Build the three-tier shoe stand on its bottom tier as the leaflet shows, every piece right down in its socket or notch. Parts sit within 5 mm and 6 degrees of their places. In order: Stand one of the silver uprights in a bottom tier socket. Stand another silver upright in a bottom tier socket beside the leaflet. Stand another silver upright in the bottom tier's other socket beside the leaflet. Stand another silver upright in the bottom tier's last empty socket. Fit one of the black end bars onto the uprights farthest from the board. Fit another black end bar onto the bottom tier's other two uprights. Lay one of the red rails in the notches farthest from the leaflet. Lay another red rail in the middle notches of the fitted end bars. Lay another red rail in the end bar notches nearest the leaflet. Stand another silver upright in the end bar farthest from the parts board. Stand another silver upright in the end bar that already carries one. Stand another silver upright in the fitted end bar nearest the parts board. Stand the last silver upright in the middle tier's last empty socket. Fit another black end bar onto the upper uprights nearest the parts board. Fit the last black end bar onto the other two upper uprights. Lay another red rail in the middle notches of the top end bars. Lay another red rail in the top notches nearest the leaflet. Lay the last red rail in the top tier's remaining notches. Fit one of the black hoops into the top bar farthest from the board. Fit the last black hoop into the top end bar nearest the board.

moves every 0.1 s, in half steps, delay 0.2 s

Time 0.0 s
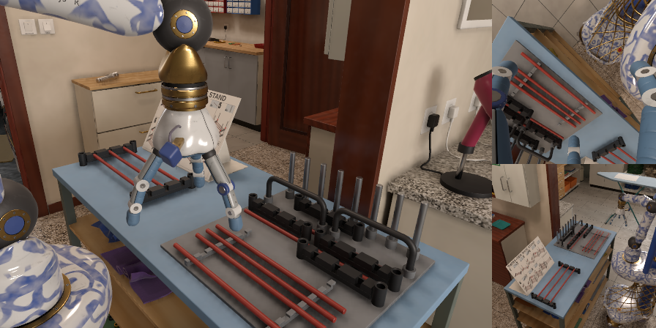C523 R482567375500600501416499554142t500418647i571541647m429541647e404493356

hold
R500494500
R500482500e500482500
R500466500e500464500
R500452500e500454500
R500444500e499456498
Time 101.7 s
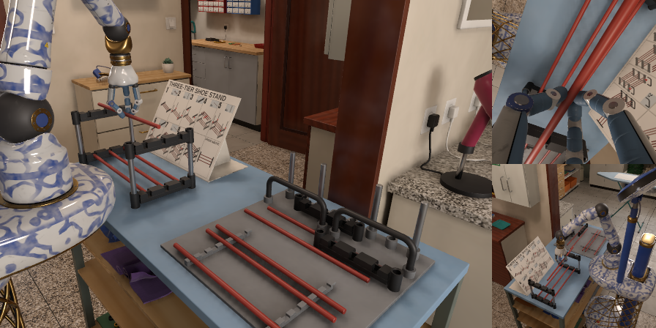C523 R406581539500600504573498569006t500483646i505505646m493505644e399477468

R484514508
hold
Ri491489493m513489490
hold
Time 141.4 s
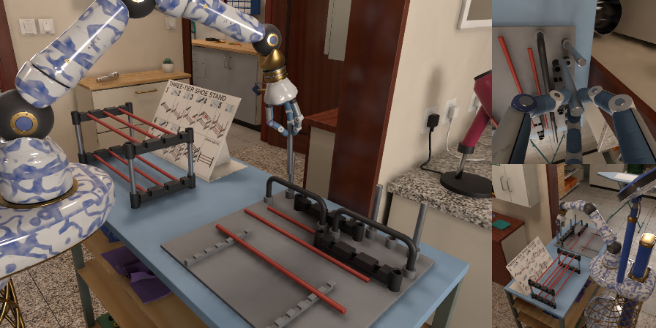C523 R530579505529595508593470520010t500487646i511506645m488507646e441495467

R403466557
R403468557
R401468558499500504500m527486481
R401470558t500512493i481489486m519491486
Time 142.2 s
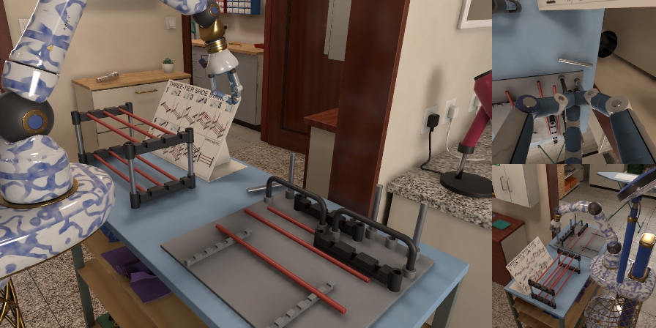C523 R489565528528596508594471520000t500494642i506503643m493502643e415481470

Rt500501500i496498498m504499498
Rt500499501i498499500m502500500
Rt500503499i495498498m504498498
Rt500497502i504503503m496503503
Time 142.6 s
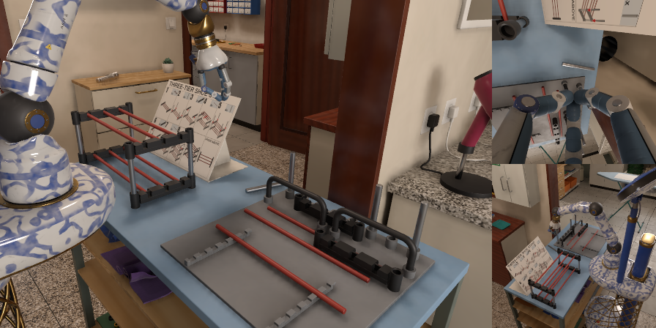C523 R483564531527596507594472520002t500490645i508504644m492504644e413481470

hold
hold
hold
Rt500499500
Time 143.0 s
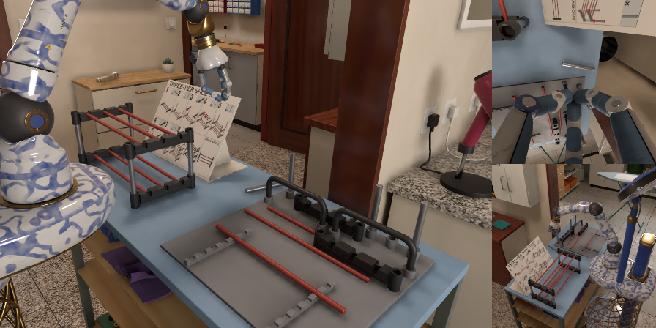C523 R483564531527596507594472520005t500489646i509505646m491505646e413481470

R502504499498496501500t500494500i505503500m496503500
R508516497496488501500t500489500i510505500m491505500
R520538495494478502500t500486500i512507500m488507500
R533566493491470503500
R540586493489466504500
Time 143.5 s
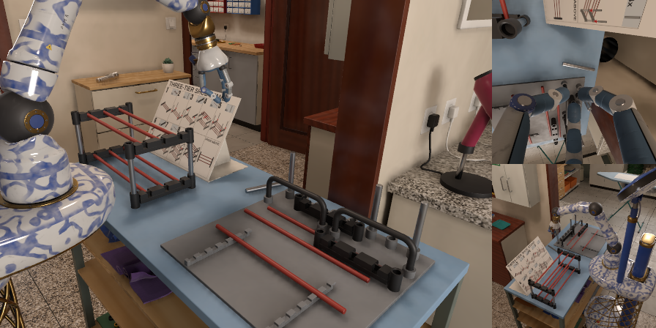C523 R484565531526596507593473524017t500483646i514508647m486508646e414481470

R544592493489464504500
R540590493491462503500
R537580491491462503500
R532570493491462503500
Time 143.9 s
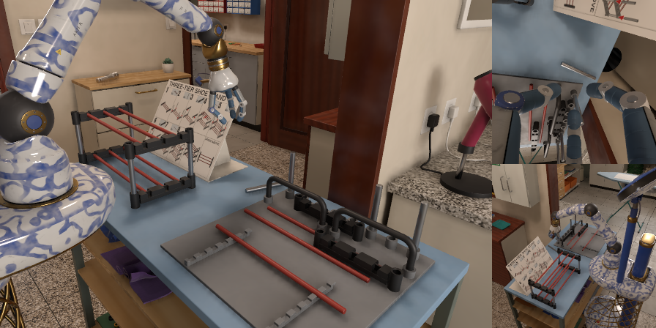C523 R491581530522597506585478547038t500473646i523513647m477513647e424488475

R528562495491462503500
R524554496492462503500
R520546497493462505500
R518540496493462505500
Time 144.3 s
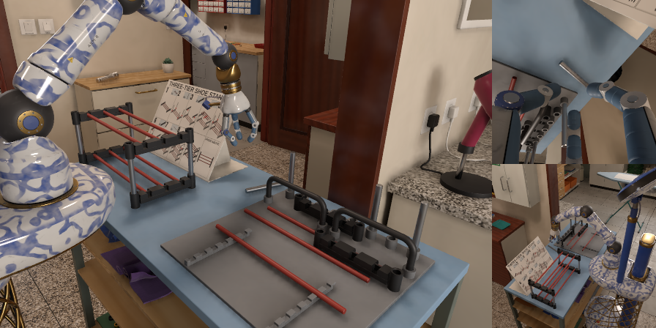C523 R498597528518598504569484570038t500473646i523514647m477514647e434496478

R516534499493462505500
R514528497493462505500
R512524498493464505500
R510522499493462505500
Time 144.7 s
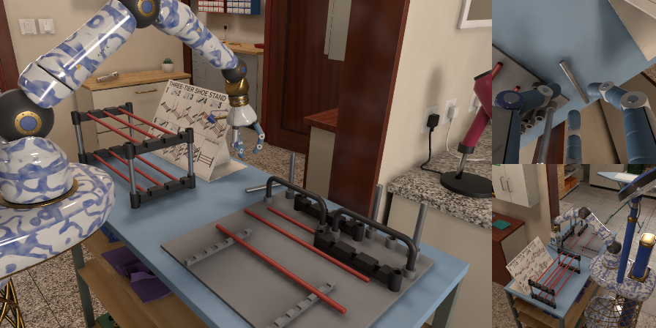C523 R502605528514599504548490587038t500473646i523514647m477514647e442503478

R508522499495462504500
R508520499496462506500
R506520500496462506500
R508524499496462506500
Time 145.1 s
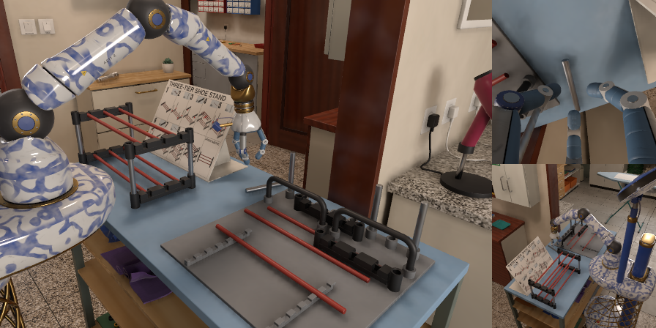C523 R505610528510599502523496597038t500473646i523514647m477514647e447508478

R510526499496462506500
R512528498496462506500
R512534498496462506500
R512538498498462505500
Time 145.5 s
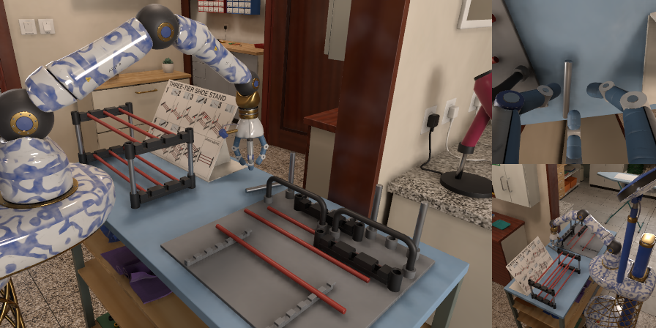C523 R506615528505600501495499600038t500473646i523514647m477514647e452514477

R514542497498464505500
R512538498499468504500
R510528499499476503500
R506514498499484503500
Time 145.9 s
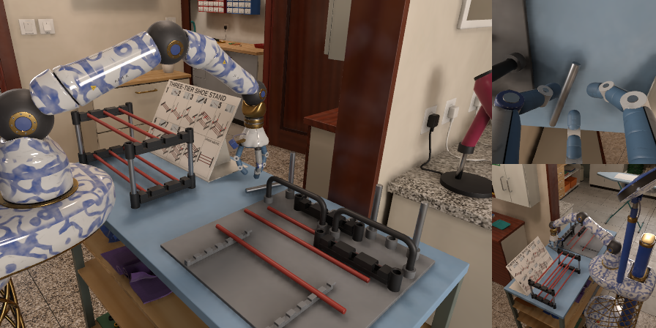C523 R509623527501600500468500595038t500473646i523514647m477514647e457523477

hold
R500502500
hold
hold
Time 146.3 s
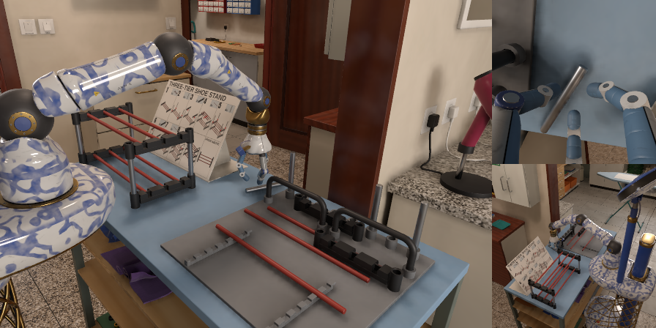C523 R510627527499600499456500590038t500473646i523514647m477514647e459528477

R503518503502500499500
R504536505504498501500
R504542505
R503532501
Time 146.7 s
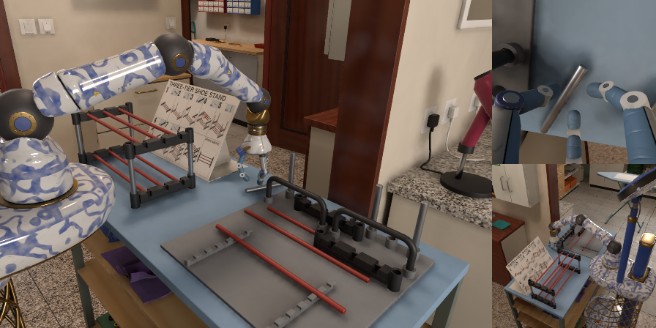C523 R510628527499600500456500590038t500473646i523514647m476514647e459529477

R500518500
hold
hold
Rt500502500i497498500m502499500
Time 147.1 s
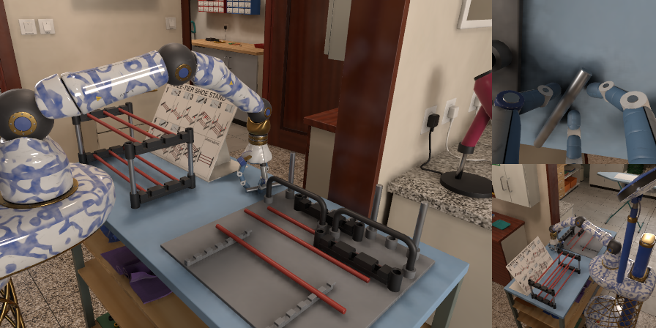C523 R511635528499600501456499590038t500473646i523514647m476514647e461534478

Rt500505500i495497500m504498500
hold
Rt500504500i495497500m504497500
Rt500504500i495497500m504497500
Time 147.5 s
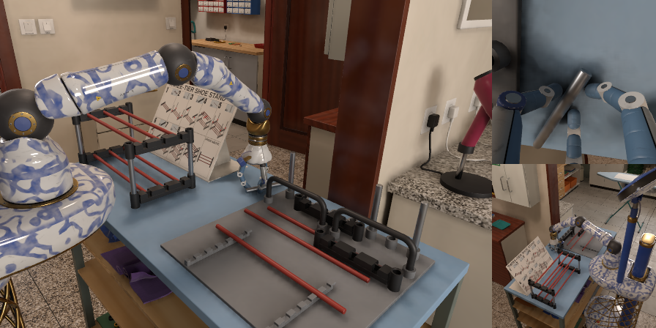C523 R511635528499600501456498590032t500476646i520512647m479512647e461534478

Rt500504500i495497500m504497500
Rt500504500i495497500m505498500
Rt500499500i495497500m505498500
Rt500499500i494496500m501500500
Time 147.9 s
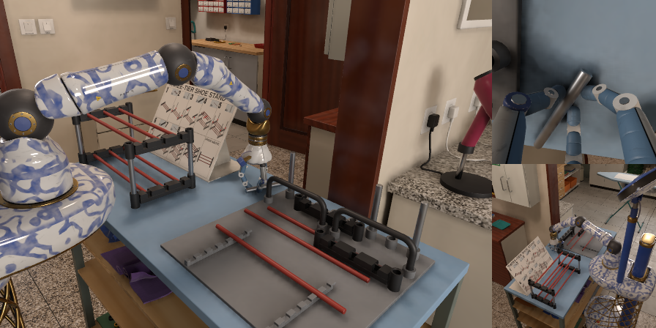C523 R511635528499600501456498590023t500480647i516509647m483510647e461534478

Ri494496499m499500500
Rt500507498i495496497m506496497
Rt500515494i487492491m515491492
Rt500522489i480487485m523487485
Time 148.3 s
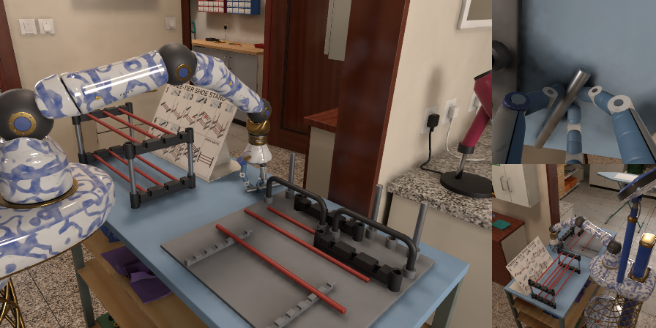C523 R511635528499600501456498590020t500478647i511507648m485509647e461533478

Rt500521489i481486485m518487487
R500498500t500520490i483487486m516488488
R500488500m515488489
R500478500i483487487
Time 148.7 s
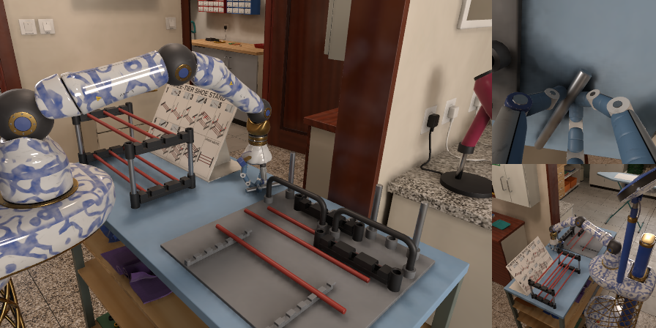C523 R511635528499600501456499590008t500481646i506507644m494507643e461534478

R500472500
R500472500
R500472500
R500474500
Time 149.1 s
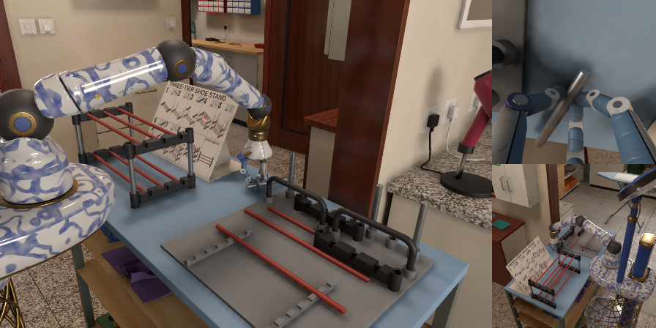C523 R511631528499600501456499590008t500481646i505507644m494507643e460531477

R500482500
hold
hold
hold
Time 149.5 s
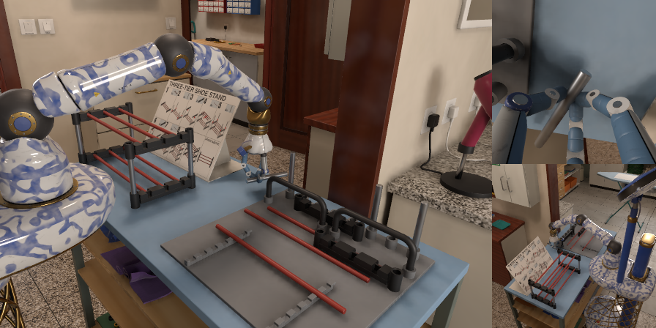C523 R511627528499600501455499590008t500481646i505507644m494507643e459528476

R494476502502504506500
R485450505506506511500
R469428509508512518500
R453416512509516525500
R440414517510518528500
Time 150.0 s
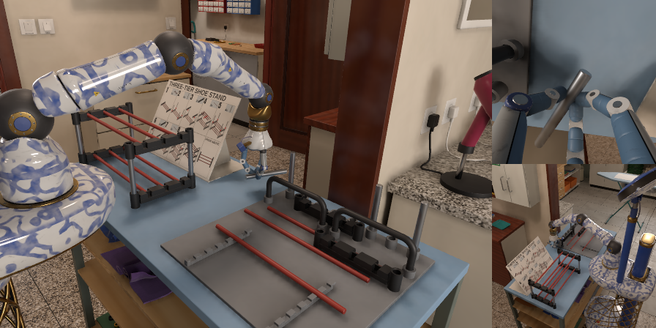C523 R510622528495600503458495590008t500481646i505507644m494506643e459526475

R433414519511518532500
R428420523509516533500
R424422526508518535500
R423430527506518536500
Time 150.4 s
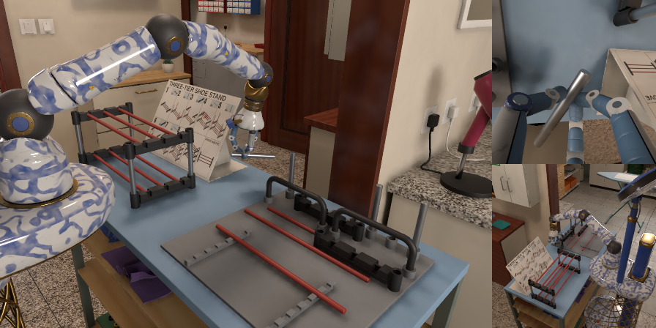C523 R498605532478597511470483594008t500482646i505506644m494507643e457517470

R421432530506518536500
R417436535506516536500
R418440539506516536500
R417444542504516537500
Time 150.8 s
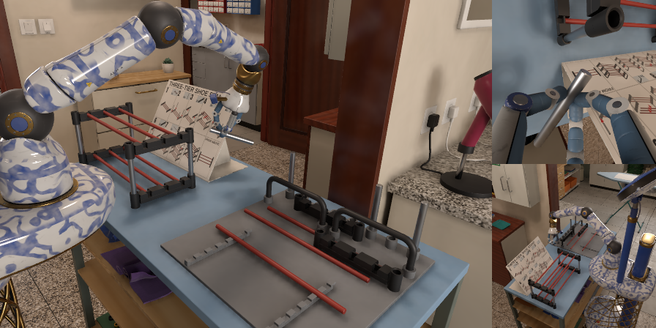C523 R481589537458588520488473595008t500482646i505506644m494507643e455511468

R416446544502514537500
R415452549502514537500
R415456553502514535500
R412460558502512535500
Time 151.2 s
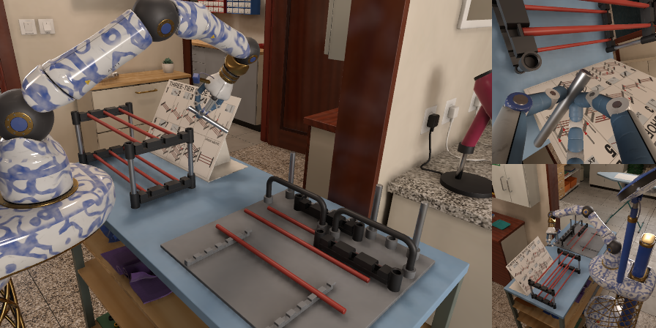C523 R463577546440575527505470595008t500482646i505506644m494507643e453508467

R413464560502510535500
R414468564501510534500
R415470566499510534500
R414474568499510534500
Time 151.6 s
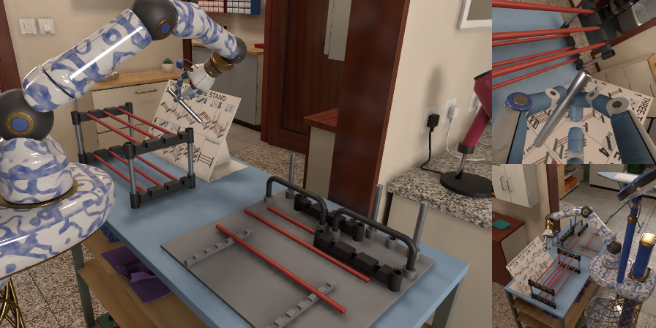C523 R445568557426559533520473594008t500482646i505506644m494507643e452508470

R414478570499510532500
R413482573499508532500
R414484576500506530500
R419488577500506530500
